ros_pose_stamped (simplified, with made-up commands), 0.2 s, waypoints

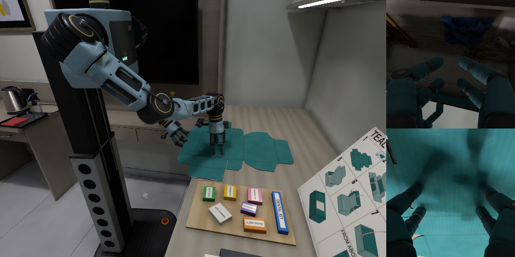R 456 58 869, 13 -2 -99, 15 99 0, 79, tips 19 -48 131, 19 47 131, -19 48 131, -19 -48 131. L 293 166 812, 70 -29 -65, 22 96 -19, 19, tips 19 18 131, 19 -17 131, -19 -18 131, -19 18 131. Base. Camera 420 -767 1389, -9 88 -46, 100 8 -2
right_pose: {position: {x: 0.4565, y: 0.0578, z: 0.8692}, orientation: {x: 0.073, y: 0.995, z: -0.003, w: 0.064}}
right_gripper: {position: 0.0791}
right_thumb: {thumb_x: 0.0185, thumb_y: -0.0478, thumb_z: 0.1308}
right_index: {index_x: 0.0186, index_y: 0.0475, index_z: 0.1312}
right_middle: {middle_x: -0.0186, middle_y: 0.0476, middle_z: 0.1311}
right_ring: {ring_x: -0.0186, ring_y: -0.0476, ring_z: 0.1311}
left_pose: {position: {x: 0.2931, y: 0.1659, z: 0.8120}, orientation: {x: 0.064, y: 0.906, z: -0.131, w: 0.396}}
left_gripper: {position: 0.0191}
left_thumb: {thumb_x: 0.0187, thumb_y: 0.0178, thumb_z: 0.1311}
left_index: {index_x: 0.0186, index_y: -0.0175, index_z: 0.1306}
left_middle: {middle_x: -0.0186, middle_y: -0.0175, middle_z: 0.1309}
left_ring: {ring_x: -0.0186, ring_y: 0.0180, ring_z: 0.1308}
base: {forward: 0.0000, left: 0.0000, turn_left: 0.000}

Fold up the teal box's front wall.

right_pose: {position: {x: 0.4557, y: 0.0571, z: 0.8597}, orientation: {x: 0.072, y: 0.995, z: -0.012, w: 0.068}}
right_gripper: {position: 0.0829}
right_thumb: {thumb_x: 0.0185, thumb_y: -0.0466, thumb_z: 0.1312}
right_index: {index_x: 0.0186, index_y: 0.0518, index_z: 0.1319}
right_middle: {middle_x: -0.0186, middle_y: 0.0480, middle_z: 0.1311}
right_ring: {ring_x: -0.0186, ring_y: -0.0479, ring_z: 0.1311}
left_pose: {position: {x: 0.2944, y: 0.1671, z: 0.8356}, orientation: {x: 0.066, y: 0.917, z: -0.132, w: 0.370}}
left_gripper: {position: 0.0196}
left_thumb: {thumb_x: 0.0187, thumb_y: 0.0180, thumb_z: 0.1311}
left_index: {index_x: 0.0186, index_y: -0.0178, index_z: 0.1307}
left_middle: {middle_x: -0.0186, middle_y: -0.0178, middle_z: 0.1308}
left_ring: {ring_x: -0.0186, ring_y: 0.0185, ring_z: 0.1307}
base: {forward: 0.0000, left: 0.0001, turn_left: 0.000}
